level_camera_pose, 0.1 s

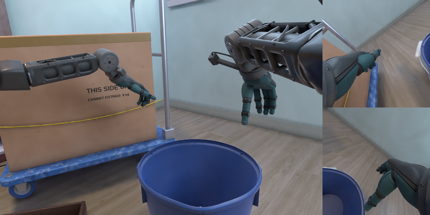R 245 197 578, 0 100 0, 69 0 72, 96, tips 15 -12 123, 21 106 124, 4 106 125, -13 107 122. L -108 232 827, 0 100 0, -69 0 -72, 0, tips 64 -96 80, 23 -81 105, 4 -86 113, -13 -81 108. Camera 645, -1 27 96, 100 5 0
R561549394500600500569500572096t500500500i500500500m500500500r500500500 L473558457500600500431500428000t500500500i500500500m500500500r500500500

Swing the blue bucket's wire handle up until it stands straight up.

R562549394 Lm500503498r500502498
